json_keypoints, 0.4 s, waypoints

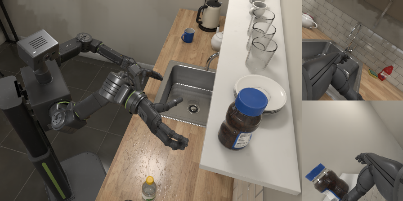R 321 -662 705, 88 -47 -9, -47 -88 0, 81, tips 12 -24 95, 18 103 96, 3 103 97, -11 104 94, -24 98 77. L 602 -36 161, -9 -96 -26, -100 9 0, 81, tips 12 23 95, 18 -103 95, 4 -104 97, -10 -104 93, -24 -100 76. Camera 60 -933 1184, 34 57 -75, 88 -48 4
{"right": {"points": [216.0, -605.1, 715.6, 345.0, -617.4, 704.4, 297.4, -706.0, 704.6], "thumb": [12.4, -24.0, 95.1], "index": [17.5, 102.9, 95.9], "middle": [3.3, 103.1, 96.9], "ring": [-10.7, 103.9, 93.7], "little": [-23.7, 98.5, 77.4]}, "left": {"points": [612.3, 79.7, 192.4, 551.7, -31.2, 161.2, 651.9, -40.2, 161.0], "thumb": [11.9, 23.5, 95.4], "index": [17.7, -103.0, 95.3], "middle": [3.7, -103.6, 96.8], "ring": [-10.5, -103.7, 93.4], "little": [-24.0, -99.6, 76.2]}}

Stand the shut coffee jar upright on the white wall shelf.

{"done": true}
